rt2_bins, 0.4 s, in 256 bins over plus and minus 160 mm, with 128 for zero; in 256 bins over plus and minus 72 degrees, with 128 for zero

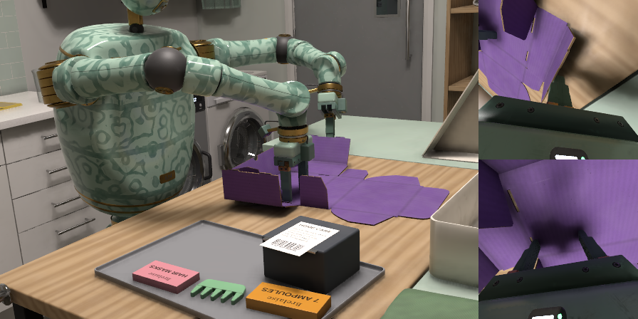R 551 9 15, 1 0 -100, -10 99 0, 75. L 488 298 61, 20 -39 -90, -27 86 -43, 0. Base. Camera 1248 -1113 459, -58 77 -26, 80 59 -6

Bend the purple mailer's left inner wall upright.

0 128 128 128 128 128 128 79 132 95 126 128 128 128 255 128 128 128
